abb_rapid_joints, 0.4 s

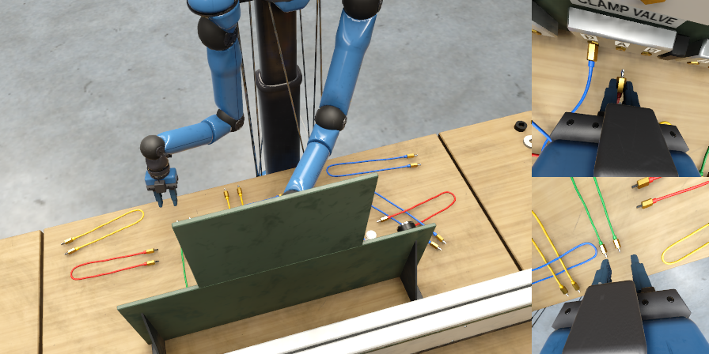R joints 59 -4 122 12 -107 -45, 295 -491 133, 26 -5 -96, -18 -98 0, 37. L joints -39 32 60 -15 -73 41, 591 -124 74, 40 -1 -92, 0 -100 1, 15. Torso joints 833. Base. Camera 1215 -311 1473, -56 10 -82, 25 97 -6
T_ROB_R: MoveAbsJ [59.4,-4.3,122.1,12.1,-107.4,-44.5], vmax, fine, tool0;
T_ROB_R: g_MoveTo 37.5;
T_ROB_L: MoveAbsJ [-38.7,31.8,59.7,-14.6,-73.0,40.6], vmax, fine, tool0;
T_ROB_L: g_MoveTo 15.5;
Set_torso [833.1];
Set_base [0.0,0.0,0.0];

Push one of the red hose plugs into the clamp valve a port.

T_ROB_L: MoveAbsJ [-37.8,33.8,55.3,-14.6,-70.3,40.6], vmax, fine, tool0;
T_ROB_L: g_MoveTo 0.0;
Set_base [-0.1,0.0,0.0];
